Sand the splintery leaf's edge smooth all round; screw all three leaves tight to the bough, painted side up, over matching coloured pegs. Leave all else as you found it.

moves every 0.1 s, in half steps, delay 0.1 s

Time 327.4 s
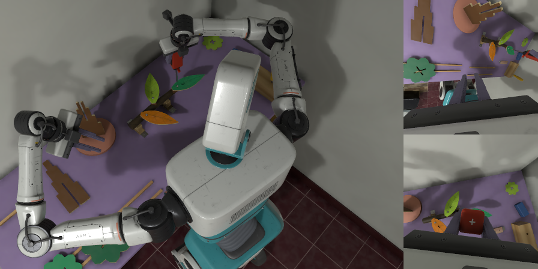C561 R481796496484594531589500546042e567741477 L429780395545586523528461588024e402765317

R502498499
hold
hold
hold
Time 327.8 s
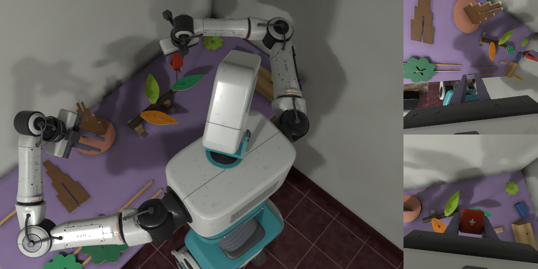C561 R482796495484594531589500546042e567741477 L429780395545586523528461588024e402765317

hold
R526484505497512500500
R556472515494526499500
R582472523494534499500
R603482528494540499500
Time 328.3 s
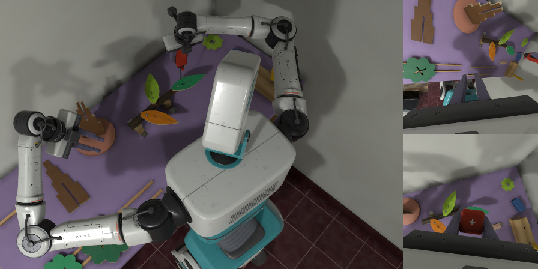C561 R487793497487594530593501538042e571740477 L428781395545586523528461588024e402765317

R611492532496544498500
R611498532496544498500
R611502532498544497500
R613504531498544497500e569506486
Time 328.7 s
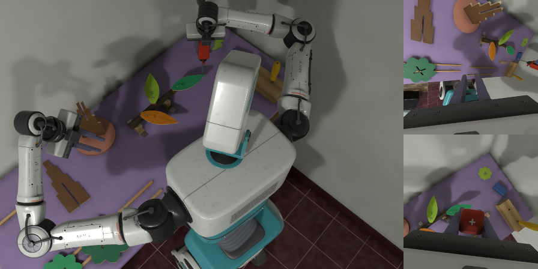C561 R511791504497596529600501506042e586741476 L429780395545586523528461588024e402765317

R612506529500544497500
R610506530500544497500
R610510530500542497500
R608514531503542498500
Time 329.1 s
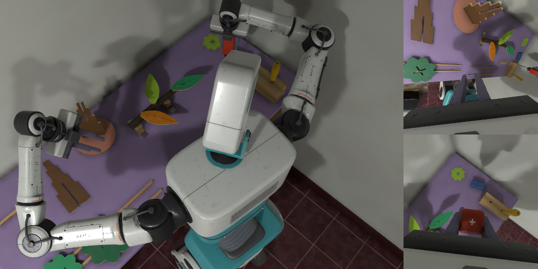C561 R536793511508596528596500472042e602744473 L429780395545586523528461588024e402765317

R608520531505544496500
R603524528505542496500
R580530520505534496500
R554530515505526496500
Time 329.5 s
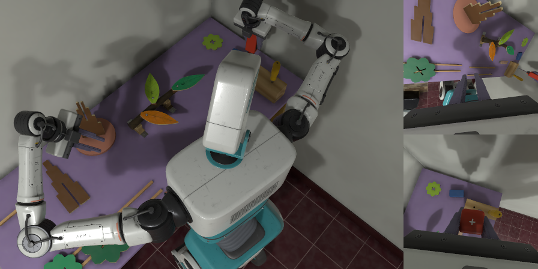C561 R560798517519595526582499442042e614749468 L429781395545586523528461588024e402765317

R526518508503514498500
hold
hold
hold
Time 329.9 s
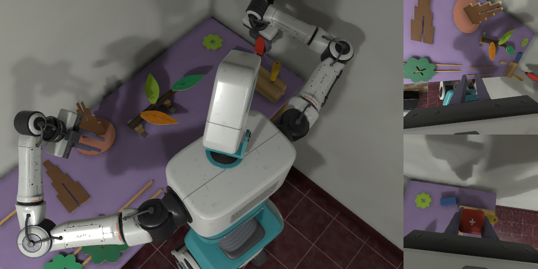C561 R568802520523594525574500433042e617751466 L429781395545586523528461588024e402765317

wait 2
R497498500
hold
R498498501
hold
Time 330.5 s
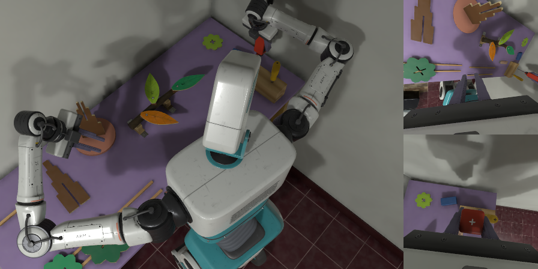C561 R567802520523594525574500433042e616751466 L429781395545586523528461588024e402765317

hold
hold
R500508497
R502518496501500502500
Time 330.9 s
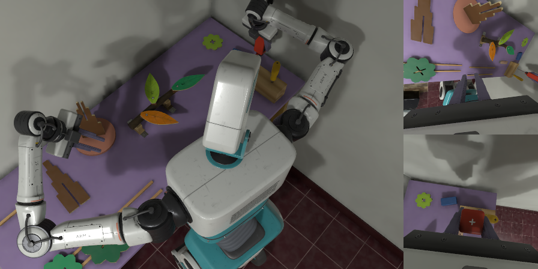C561 R567802520523594525574500433042e616751466 L429781395545586523528461588024e402765317

R502518499
R500512500
R500510500
R499510498
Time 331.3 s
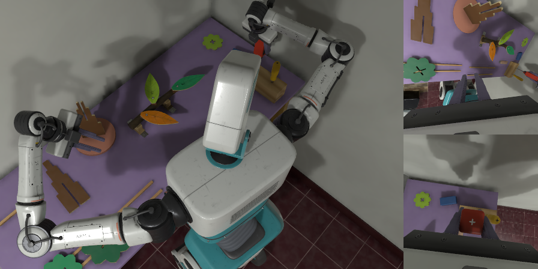C561 R568806519523594526574500433042e617752466 L429781395545586523528461588024e402765317

R499506498
hold
hold
R500522500
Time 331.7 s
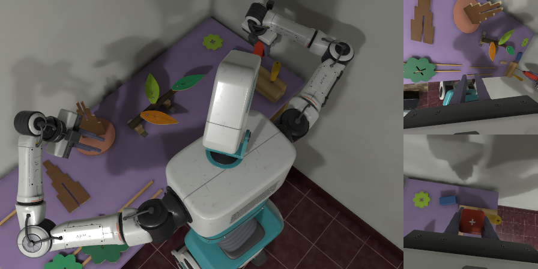C561 R568808519523594526574500433042e617753466 L429781395545586523528461588024e402765317

R500546500
R502552499
R500546500e502504499
R499534498
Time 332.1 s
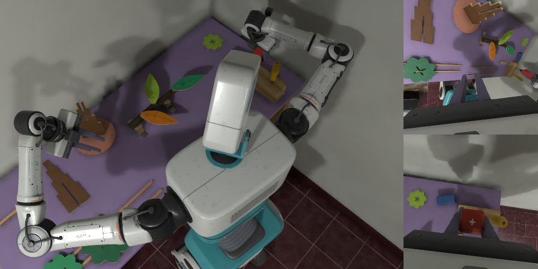C561 R568817519523594526574500433042e618755466 L429781395545586523528461588024e402765317

R499520498
R499510498
R500506500500500500532
hold
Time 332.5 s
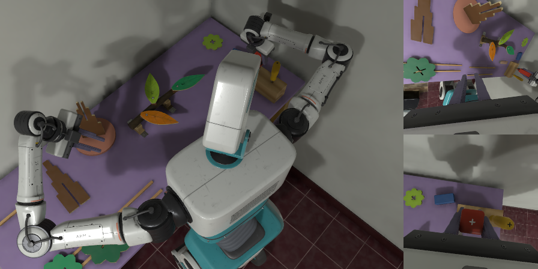C561 R568822519523594526574500433042e618755466 L429781395545586523528461588024e402765317

hold
hold
hold
hold
R499494498
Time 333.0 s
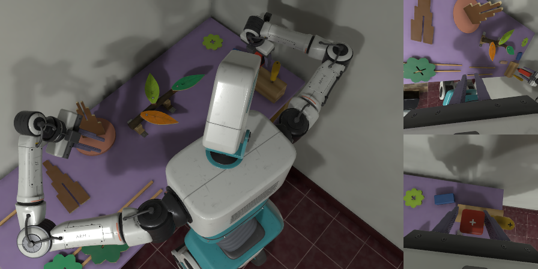C561 R568822519523594526574501433074e618755466 L429781395545586523528461588024e402765317

R493466490
R484434482
R480422477
R482422479
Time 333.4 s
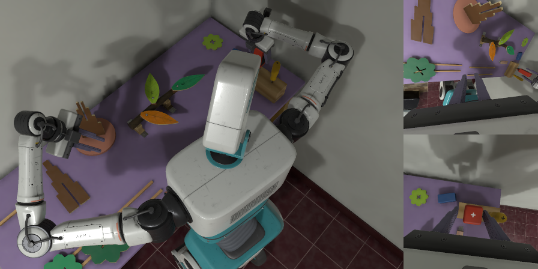C561 R565812517522594526574501433074e617754466 L429781395545586523528461588024e402765317

R482422479
R483428480e485474506
R489456488e488478504
hold
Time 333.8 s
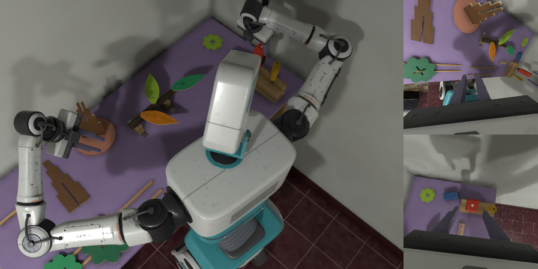C561 R561796512522594526574501433074e615749467 L429781395545586523528461588024e402765317

hold
hold
hold
hold
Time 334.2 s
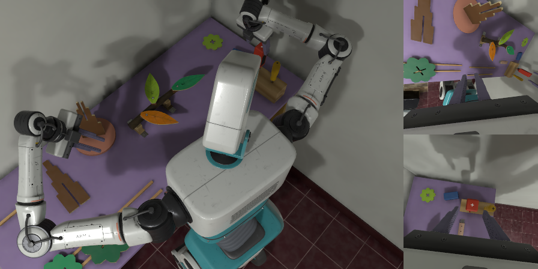C561 R561796512523594526574500433074e614748467 L429780395545586523528461588024e402765317

hold
hold
hold
hold
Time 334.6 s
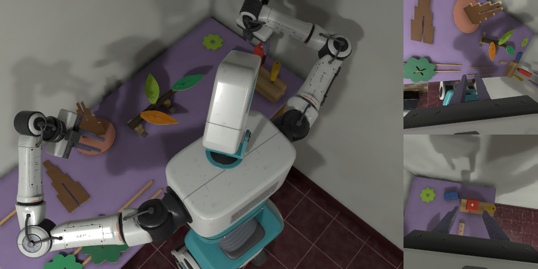C561 R561796512523594526574500433074e614748467 L429781395545586523528461588024e402765317

hold
hold
hold
hold
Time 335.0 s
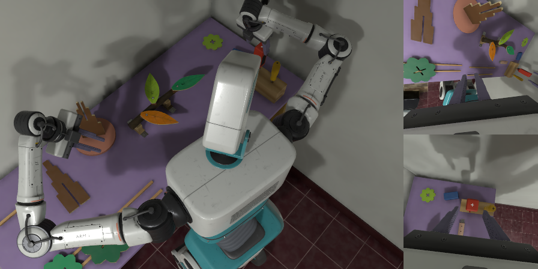C561 R561796512523594526574500433074e614748467 L429781395545586523528461588024e402765317

done
